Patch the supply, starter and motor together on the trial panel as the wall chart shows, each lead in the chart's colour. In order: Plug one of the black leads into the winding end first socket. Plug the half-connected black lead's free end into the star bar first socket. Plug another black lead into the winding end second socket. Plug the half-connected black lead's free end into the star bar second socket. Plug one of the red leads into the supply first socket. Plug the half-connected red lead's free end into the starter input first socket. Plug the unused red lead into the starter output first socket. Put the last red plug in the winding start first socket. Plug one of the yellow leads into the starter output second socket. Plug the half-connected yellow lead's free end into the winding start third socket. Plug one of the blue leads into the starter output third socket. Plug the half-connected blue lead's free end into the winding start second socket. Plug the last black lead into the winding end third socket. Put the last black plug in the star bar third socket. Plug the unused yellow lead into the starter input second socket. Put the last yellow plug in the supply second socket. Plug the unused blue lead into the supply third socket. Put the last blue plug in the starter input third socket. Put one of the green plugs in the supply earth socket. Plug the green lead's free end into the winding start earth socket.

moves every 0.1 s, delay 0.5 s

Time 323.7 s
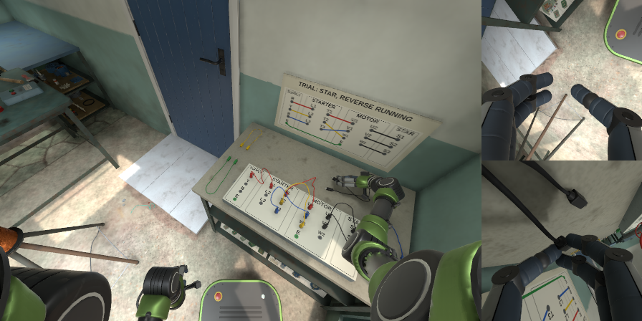C553 R624706377437561548424465445000t500491644i512513647m488499642e589645279 L446714272493590543516544411021t500520645i512481647m488481647e443634180 E500553

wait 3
B500500504
B499501514
R499499499 B498502521
B498502518
hold
hold
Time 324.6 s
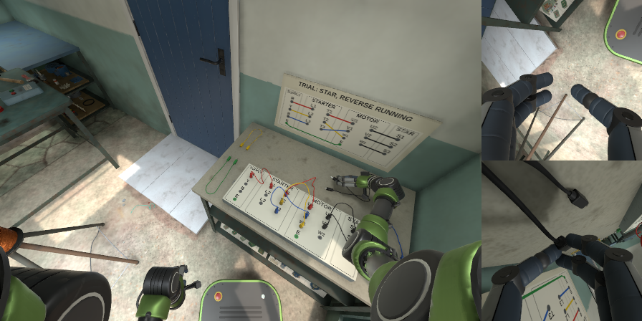C553 R624706377437561548424465445000t500491644i512513647m488499642e589645279 L446714272493590543516544411021t500520645i512481647m488481647e443634180 E500553

hold
hold
hold
hold
hold
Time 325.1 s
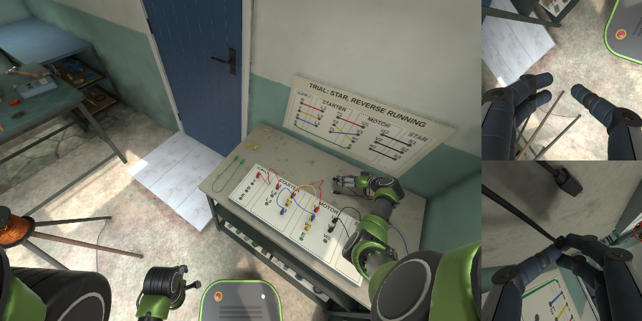C553 R625706377437561548424465445000t500491644i512513647m488499642e590645280 L446714272493590543516544411021t500520645i512481647m488481647e443634181 E500553

hold
R499491496501497495500
R497483491501493489500
R488474483500487482500
R477466475497482477500
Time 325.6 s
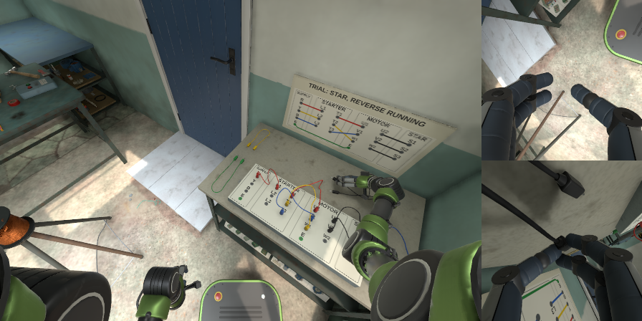C553 R624706377437561548424465445000t500491644i512513647m488499642e589645279 L446714272493590543516544411021t500520645i512481647m488481647e443634180 E500553

R472456467492479474500t500513494i500479490m500496498
R474446463485478472500t500516492i500477488m500493497
R482441464478480470500t500519490i500474486m500491495
R488441467473484467500t500521488i500472484m500490494
R484447469471488465500t500524486i500470483m500488493
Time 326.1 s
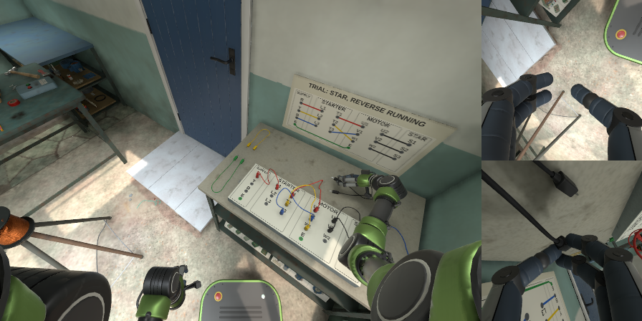C553 R622700373442570541426476437000t500491644i512513647m488499642e584649275 L446714272493590543516544411021t500520645i512481647m488481647e443634180 E500553

R472453469472492464500t500524485i500468481m500488492
R455465465476493464500t500525485m500488492
R441477459481493466500m500488493
R436490451487492468500
R437500443492490471500
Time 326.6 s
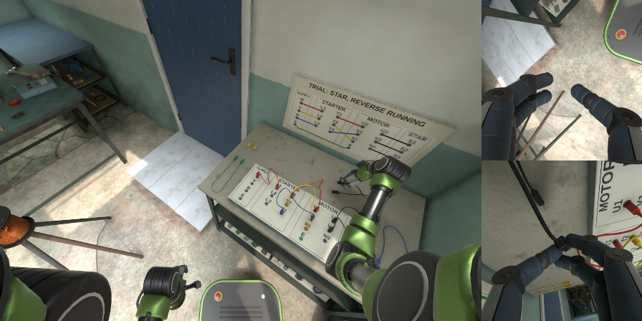C553 R616683361465593512436485425000t500492644i512513647m488497641e577652273 L446714272493590543516544411021t500520645i512481647m488481647e443634181 E500553

R444506435496488473500
R453510429499485475500
R466512423503481475500
R479515420507477476500t500524486i500467481
R493523423511473479500
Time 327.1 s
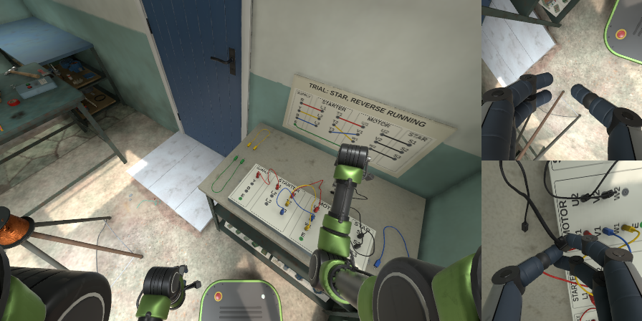C553 R599672346511598485438494422000t500493643i512513647m488496641e565655269 L446714272493590543516544411021t500520645i512481647m488481647e443634180 E500553

R503533431513469482500
R504543450512469486500
R501549470508471488500
R495546489504475490500
R492537501500480491500t500522488i500468481m500490494
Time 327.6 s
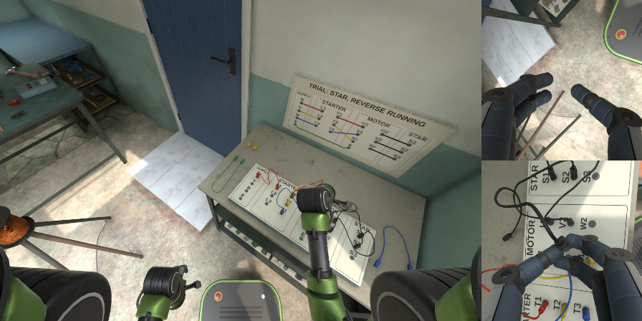C553 R585677319546589494459515410000t500493643i512513647m488495641e558657230 L446714272493590543516544411021t500520645i512481647m488481647e443634180 E500553

R493524505499487493500
Rt500518491i500471484m500493496
R498505502t500512495i500475487m500497498
Rt500507498i500479490m500501501
hold
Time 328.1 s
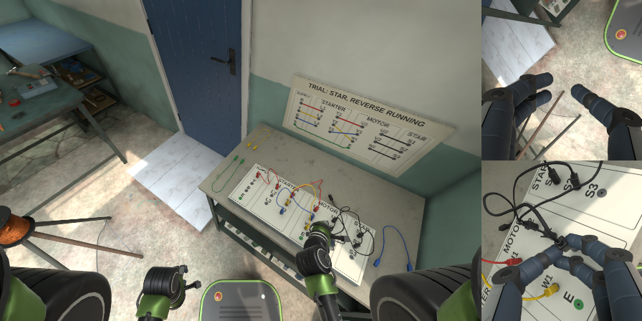C552 R586692305558578524498531405000t500493643i512513647m488495641e563642192 L446714272493590543516544412021t500520645i512481647m488481647e443634181 E500553

Ri500480490
hold
Rt500510496m500499499
R501500501
hold
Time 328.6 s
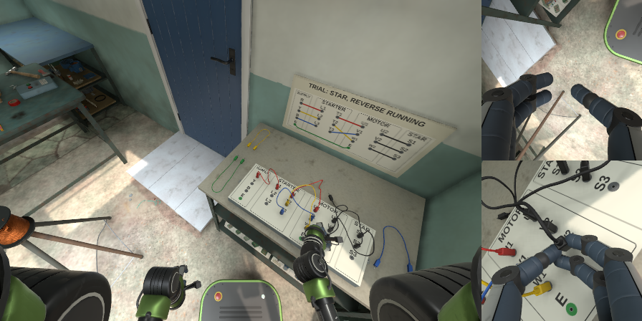C553 R585696306560575528508530405000t500491645i512512647m488497642e565641191 L446714272493590543516544412021t500520645i512481647m488481647e443634181 E500553

R502501501
R501501501
hold
hold
R503505498500500503500
